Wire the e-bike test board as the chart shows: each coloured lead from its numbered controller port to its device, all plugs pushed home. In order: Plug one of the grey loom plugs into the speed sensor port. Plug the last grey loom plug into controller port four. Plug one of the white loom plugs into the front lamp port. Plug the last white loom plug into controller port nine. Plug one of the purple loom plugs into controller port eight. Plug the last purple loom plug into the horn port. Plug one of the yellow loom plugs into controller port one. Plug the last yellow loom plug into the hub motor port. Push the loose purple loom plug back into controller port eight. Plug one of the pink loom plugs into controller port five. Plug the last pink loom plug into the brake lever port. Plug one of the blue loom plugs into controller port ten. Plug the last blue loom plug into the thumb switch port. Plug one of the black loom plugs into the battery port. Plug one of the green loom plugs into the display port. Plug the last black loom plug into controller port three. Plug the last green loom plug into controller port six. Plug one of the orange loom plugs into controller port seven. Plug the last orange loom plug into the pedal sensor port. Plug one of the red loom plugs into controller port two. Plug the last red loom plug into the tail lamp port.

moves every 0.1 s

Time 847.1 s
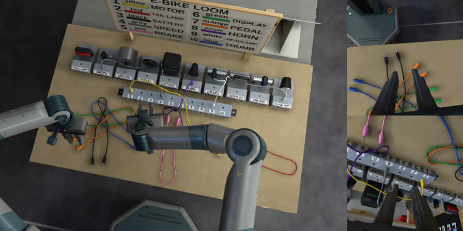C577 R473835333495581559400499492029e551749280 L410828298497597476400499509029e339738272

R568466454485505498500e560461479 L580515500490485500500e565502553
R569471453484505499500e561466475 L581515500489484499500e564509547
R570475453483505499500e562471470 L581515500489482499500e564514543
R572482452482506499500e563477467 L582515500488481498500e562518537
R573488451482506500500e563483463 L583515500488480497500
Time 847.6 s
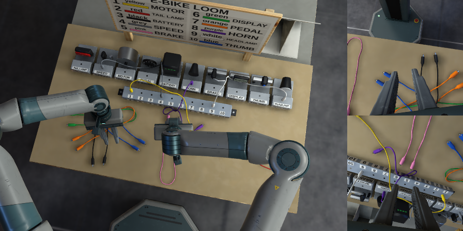C577 R501825315499591541400500499029e577735270 L442834299505592461401499486029e364740291

R574493450482506500500e562489460 L583516500487480496500
R574497450482506500500e561494457 L583516500487480496500
R574498450482506501500e558498454 L584516501487479495500
R574499450482506501500 L584516501487479494500
R574500450482505501500 L584516501488479493500
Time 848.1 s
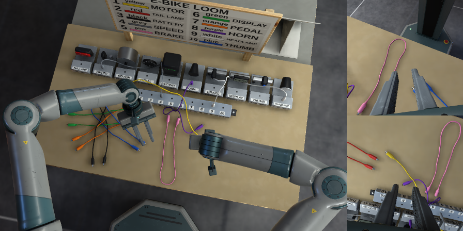C577 R531824296501598518400499507029e602732252 L476841300523582448409499459029e387751301

R573500450483505501500 L583516501488480493500
R573500451484505501500e548508443 L583516501489480492500e547540507
R573500451484505502500e544509441 L583516502489480492500e547540504
R572500451485505502500e540510439 L582516501491481492500e546539500
R572499451486505502500e536513438 L581517501492482492500e547543497
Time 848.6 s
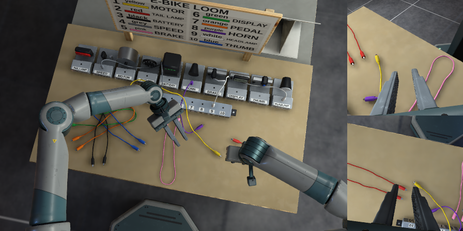C577 R560824278499600497401499514029e622735228 L510848300544571445423499437029e406767304

R570499451487504501500e532514439 L577521500493484492500e545550493
R567499454488504501500e527515441 L571526498494486492500e543552489
R559500459491503501500e521514447 L555532495495489494500
R549500466493502500500 L538533494497492495500
R531499477 L519525495
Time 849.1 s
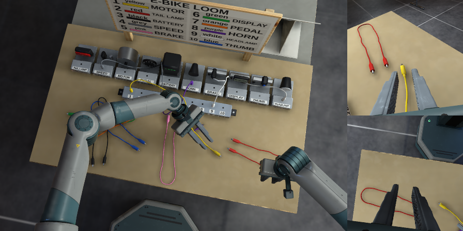C577 R584824263496599485402499518029e633741204 L533858299557563447433499426029e423785301

R516499487 L507514497500497498500
hold
L499501499
hold
hold
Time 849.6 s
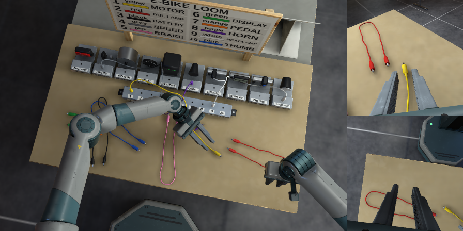C577 R588824260497599483402500518029e635742200 L536862299559562448435500424029e424788299

hold
hold
R497498499 L497499500
hold
hold
hold
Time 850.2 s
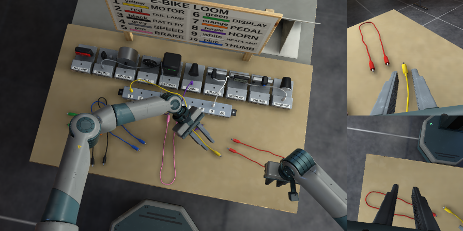C577 R588824260497599483402500518029e635742200 L535862299559562448435500424029e423788300

hold
L508506491500497500500
L516513483500495500500
L522520478500494500500
L521521479501495500500
L516520484
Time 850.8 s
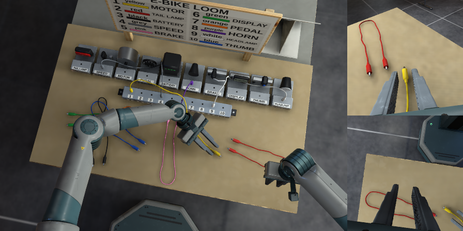C577 R588824260497599483402500518029e635742200 L541867294562562452439500421029e426792298

L509517490
L504511495
hold
hold
L499499499500500500471
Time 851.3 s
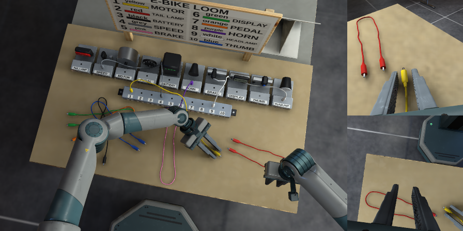C577 R588824260497599483402500518029e635742201 L544872291563562453440500420029e428795297

hold
hold
hold
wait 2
L493484504501501501500
L487468510502502502500e493470511
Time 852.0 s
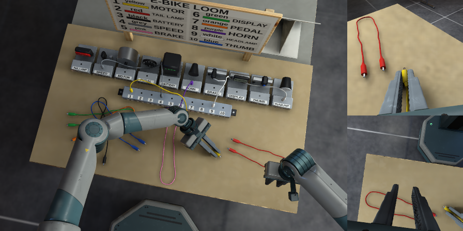C577 R588824260497599483402500518029e635742200 L544871291562562453440500420012e428795297

L478450519505505506500
L472441524508509509500
L464439531511512513500
L457442536514515515500
L450449543516516516500e505434507
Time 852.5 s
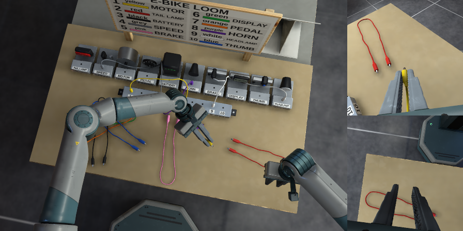C577 R588824260497599483402500518029e635742200 L533850302549574454431501428012e425770303

L444457549519518517500e506438503
L439464553521519517500e504443500
L436469556523520517500e502448498
L434474557525521517500e499454497
L432477559527522516500e493456496
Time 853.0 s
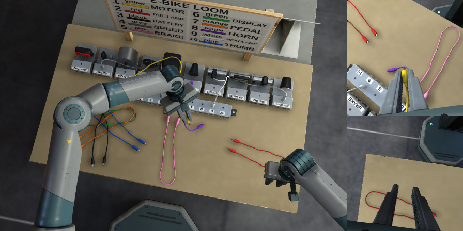C577 R588824260497599483402500518029e635742200 L512837320523592467416501446012e424747304

L431482560529522515500e486461496
L430485561530522513500e478462495
L431490561531522511500
L431493560531522509500
L432497559530522506500e451488496
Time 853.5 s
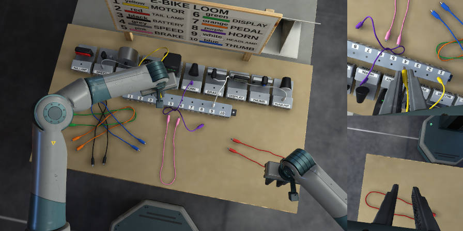C577 R588824260497599483402500518029e635742200 L482831347499600508403501477012e413732302

L433498558529521504500e444498496
L434500557527519502500e435515496
L435502556526518501500e433522494
L437511551524516500500e433533492
L442523544523515499500e436544490
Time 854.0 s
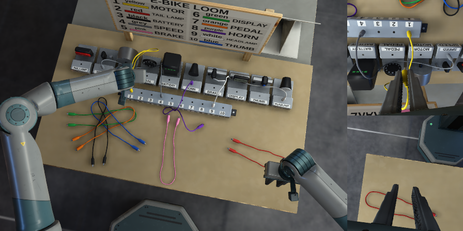C577 R588824260497599483402500518029e635742200 L455831370502590544400500504012e387736299

L456540534520513498500e451552492
L471554524517511498500e469555495
L486559515511508498500
L494556508
L499544503
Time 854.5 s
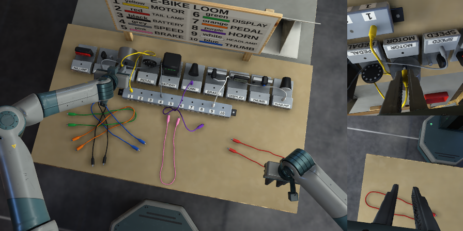C577 R587824260497599483402500518029e635742200 L443849380511579560402500518012e375755297

L500532500
L500518499
hold
hold
hold
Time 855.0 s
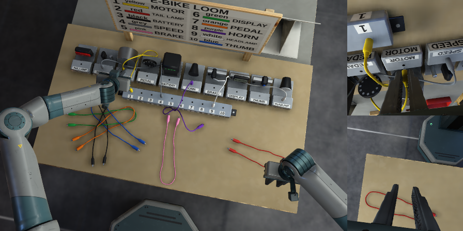C577 R588824260497599483402500518029e635742200 L443859381512578561402500519012e376762298

hold
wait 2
L500502499
L500504499
L500508499e507504502
L500510499501500500500
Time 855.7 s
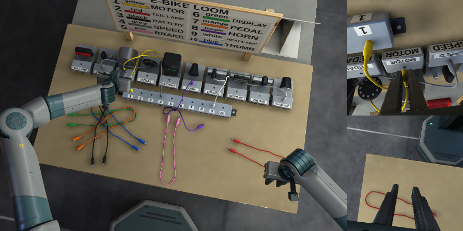C577 R588824260497599483402500518029e635742200 L444861381512579561402500519012e376763298

L499514499
L499517499
L499516499
L499513499
L499504499
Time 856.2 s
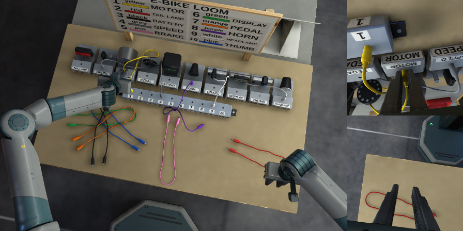C577 R588824259497599483402500518029e635741201 L444863381512577563402500519012e377765298

L499499499
L499498499
hold
hold
hold
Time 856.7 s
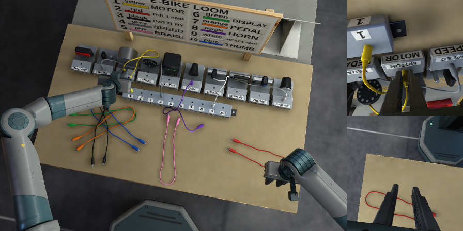C577 R588824260497599483402500518029e635742200 L444863381512578561402500519012e377764298

L499497499500500500516
hold
hold
L499499498
R492501505499496501500 L498492493
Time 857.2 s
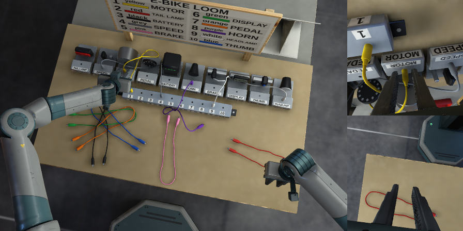C577 R588824260497599483402500518029e635741200 L443863381512578561402500519028e377764298

R480504515498489501500 L497478484e491485498
R467507526497479500500 L493462474499500500500e480471494
R458509534497471500500 L489449464496500500500e475459490
R454509537496466500500 L484442456492500501500
R454510537496463500500e461494575 L479440450488500502500
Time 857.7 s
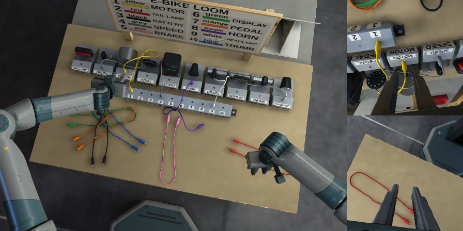C577 R574827271503598478401500485029e627739220 L440846369511581558402500519028e368753295

R456509535496462499500 L472442445483500504500
R459509533497462499500 L466447441480500504500
R461509531497462498500 L460455437477500505500
R462509531497462498500 L455464432475500505500
R462508530497462497500e453502551 L452474429473500505500e463490471
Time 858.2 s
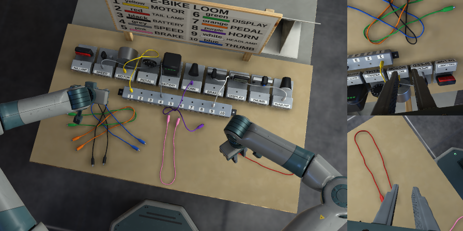C577 R558831285517596478423500437029e610738246 L426827345506594534402500518028e354734284

R463508530497462497500e451500547 L449483426472500505500
R464508529498462496500e452501542 L448490425472500505500
R464508529498462496500e453503538 L447495424473500505500
R465508529499462496500e454504534 L449497425475500505500
R465508529499462496500 L450498426477501505500
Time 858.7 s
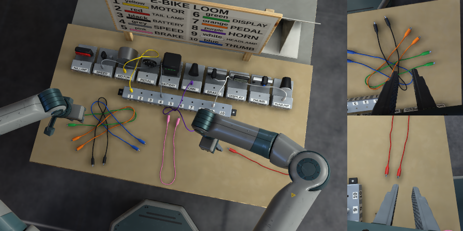C577 R543835297532594488466499406029e590739263 L405824316500600500402500518028e338734271

R464509530499462496500 L454498432481501504500
R463510531500462496500 L460499441486500503500e469521469
R463512532501462496500 L470499456491500502500e476520475
R463517533501462496500 L482500473
R466526531501462496500 L493499487497500501500
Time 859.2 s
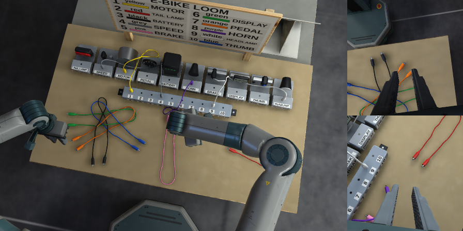C577 R528840310540592507519499402029e573741273 L392824297498599485402500519028e327741258

R472538529502463496500 L499499495
R482546522502467496500e477525511
R491548514502474498500
R498539507502483499500
R501524502
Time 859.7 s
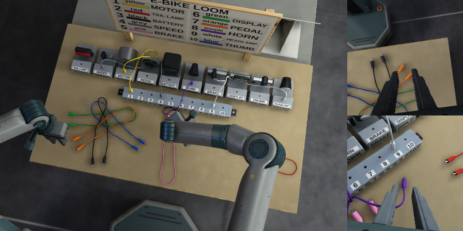C577 R521857318538590523554499416029e564751277 L392824297497599483402500519028e327741258

hold
R501503499501499500500
hold
hold
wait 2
R502499499
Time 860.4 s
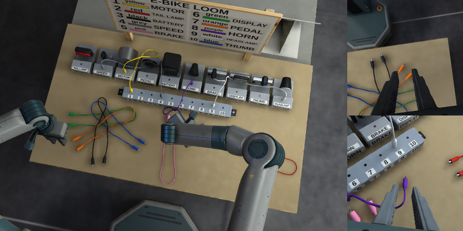C577 R522859318537589525556500417029e564753277 L392824297497599483402500519028e327741258

L502499498
R502499499
hold
hold
R506509501499498501494 L501499499
R510519504499497502500
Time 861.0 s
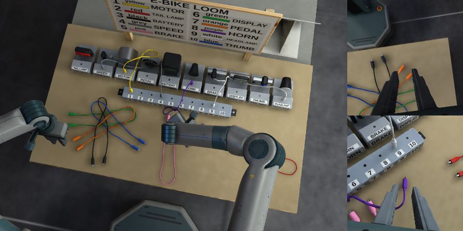C577 R522859318537590525556500417025e565753277 L392824297497599483402500519028e327741258

R513527506498497503500
R513528507
R511524506499498502500
R508518504
R505511502
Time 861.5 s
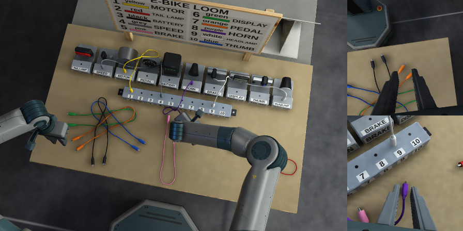C577 R527870321534591524559499419023e568760276 L392824297497599483402500519028e327741258

hold
hold
hold
R501499498500500500478
hold
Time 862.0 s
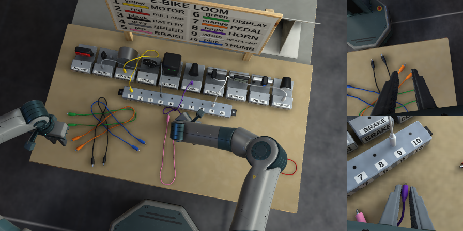C577 R527871321534591524559500419012e568761276 L392824297497599483402500519028e327741258

hold
hold
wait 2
R500486501500505502500
R501474503498510504500e502484500
R501467504496519508500
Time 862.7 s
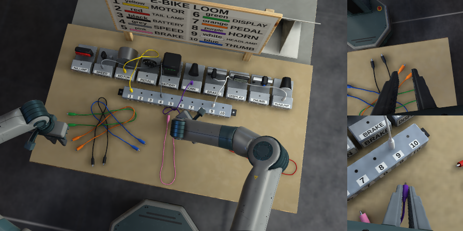C577 R527866322533592521554500416012e569759276 L392824297497599483402500519028e327741258

R501469504495527511500
R501474504494533514500
R501477505495536516500
R501479505497537517500
R501481505499537517500
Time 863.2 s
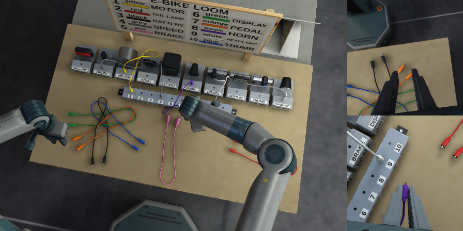C577 R527857324519598502510500400012e575756273 L392824297497599483402500519028e327741258

R501482506501536517500e523502489
R501483507502536517500e524501488
R502484509504537517500e526501486
R502485509505537516500
R502486510507537516500
